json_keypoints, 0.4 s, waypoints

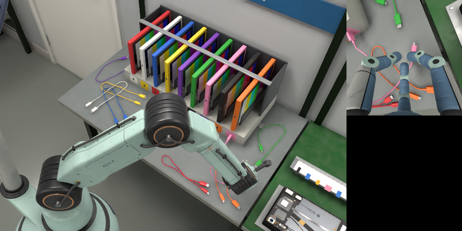R 457 -356 66, 54 9 -83, -69 -52 -51, 13, tips 0 -14 147, 13 7 146, -13 8 147. Base. Camera -185 -526 1205, 48 38 -79, 61 -79 -1
{"arm": {"points": [391.4, -367.4, 165.5, 468.1, -347.4, 73.9, 445.4, -364.7, 57.1], "thumb": [0.0, -14.3, 146.5], "index": [12.6, 7.1, 146.4], "middle": [-12.9, 7.6, 146.5]}, "base": [0.0, 0.0, 0.000]}

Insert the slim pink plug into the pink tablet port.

{"arm": {"points": [366.3, -342.9, 153.2, 458.6, -348.8, 75.0, 433.7, -352.4, 53.0], "thumb": [0.0, -14.1, 146.5], "index": [12.8, 7.2, 146.5], "middle": [-12.1, 7.7, 146.9]}}
